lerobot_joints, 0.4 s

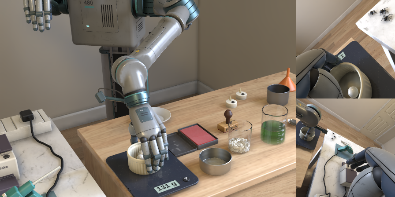R joints 152 26 57 98 103 67 -160, 517 0 334, 0 0 -100, 93 37 0, 93, tips 15 -10 122, 21 103 119, 4 105 123, -13 105 119, -28 101 98. L joints 104 34 55 58 -80 -69 91, 722 332 47, -4 -4 -100, -75 -66 5, 84, tips 15 3 122, 21 -99 120, 4 -94 123, -13 -92 119, -28 -93 103. Torso joints 670. Camera 1627 625 680, -86 -26 -44, -27 96 -4
{"right_j1.pos": 152.4, "right_j2.pos": 26.1, "right_j3.pos": 56.6, "right_j4.pos": 97.8, "right_j5.pos": 102.5, "right_j6.pos": 67.1, "right_j7.pos": -159.7, "right_grip.pos": 100, "right_thumb_x.pos": 14.8, "right_thumb_y.pos": -9.7, "right_thumb_z.pos": 122.0, "right_index_x.pos": 21.3, "right_index_y.pos": 103.4, "right_index_z.pos": 119.1, "right_middle_x.pos": 3.9, "right_middle_y.pos": 105.1, "right_middle_z.pos": 122.9, "right_ring_x.pos": -12.6, "right_ring_y.pos": 105.4, "right_ring_z.pos": 119.5, "right_little_x.pos": -28.4, "right_little_y.pos": 101.5, "right_little_z.pos": 98.4, "left_j1.pos": 103.6, "left_j2.pos": 33.9, "left_j3.pos": 55.0, "left_j4.pos": 57.8, "left_j5.pos": -79.7, "left_j6.pos": -69.2, "left_j7.pos": 91.1, "left_grip.pos": 90, "left_thumb_x.pos": 14.7, "left_thumb_y.pos": 2.7, "left_thumb_z.pos": 122.2, "left_index_x.pos": 21.2, "left_index_y.pos": -98.6, "left_index_z.pos": 120.5, "left_middle_x.pos": 3.7, "left_middle_y.pos": -94.0, "left_middle_z.pos": 122.9, "left_ring_x.pos": -12.8, "left_ring_y.pos": -92.4, "left_ring_z.pos": 119.5, "left_little_x.pos": -28.0, "left_little_y.pos": -92.9, "left_little_z.pos": 102.8, "t1.pos": 669.6}

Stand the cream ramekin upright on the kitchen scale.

{"right_j1.pos": 152.4, "right_j2.pos": 26.1, "right_j3.pos": 56.6, "right_j4.pos": 97.8, "right_j5.pos": 102.5, "right_j6.pos": 67.1, "right_j7.pos": -159.7, "right_grip.pos": 100, "right_thumb_x.pos": 14.8, "right_thumb_y.pos": -9.7, "right_thumb_z.pos": 122.0, "right_index_x.pos": 21.3, "right_index_y.pos": 103.4, "right_index_z.pos": 119.1, "right_middle_x.pos": 3.9, "right_middle_y.pos": 105.1, "right_middle_z.pos": 122.9, "right_ring_x.pos": -12.6, "right_ring_y.pos": 105.3, "right_ring_z.pos": 119.5, "right_little_x.pos": -28.4, "right_little_y.pos": 101.5, "right_little_z.pos": 98.4, "left_j1.pos": 103.6, "left_j2.pos": 34.0, "left_j3.pos": 55.0, "left_j4.pos": 57.9, "left_j5.pos": -79.8, "left_j6.pos": -69.2, "left_j7.pos": 91.2, "left_grip.pos": 100, "left_thumb_x.pos": 14.6, "left_thumb_y.pos": 14.6, "left_thumb_z.pos": 120.2, "left_index_x.pos": 21.2, "left_index_y.pos": -111.5, "left_index_z.pos": 113.6, "left_middle_x.pos": 3.6, "left_middle_y.pos": -108.8, "left_middle_z.pos": 120.9, "left_ring_x.pos": -12.9, "left_ring_y.pos": -106.6, "left_ring_z.pos": 118.5, "left_little_x.pos": -27.9, "left_little_y.pos": -102.8, "left_little_z.pos": 97.9, "t1.pos": 669.6}
